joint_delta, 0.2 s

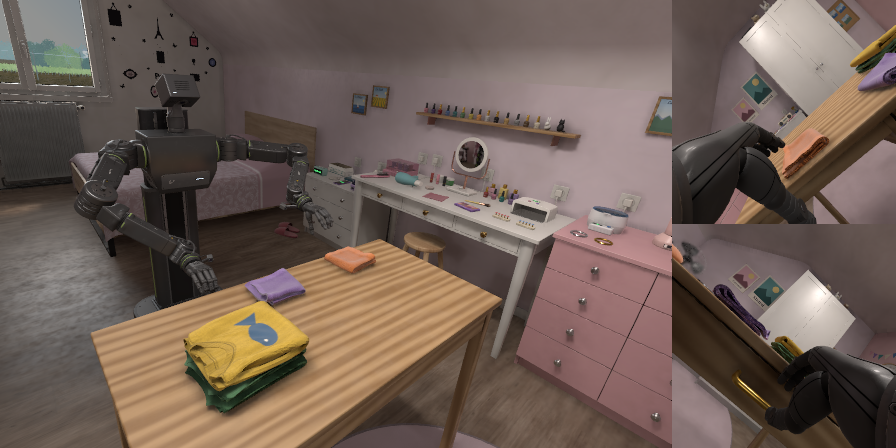R joints 77 31 -117 86 -21 -60 125, 674 -140 763, 70 1 -71, 71 1 70, 30, tips 13 18 104, 17 61 105, 3 61 105, -11 61 102, -23 63 92. L joints 88 63 -108 105 0 -40 98, 637 297 861, 57 0 -82, -82 0 -57, 81, tips 12 9 104, 18 -85 106, 3 -87 106, -11 -88 102, -24 -87 87. Torso joints 603. Base. Camera 1575 -502 1387, -67 64 -37, 66 75 8

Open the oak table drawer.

R498498501495500499501500t500500500m500501500r500500500l500500500 L498499501499496499502500t500499501i500498499m500500500r500500500l500501500 B500500500
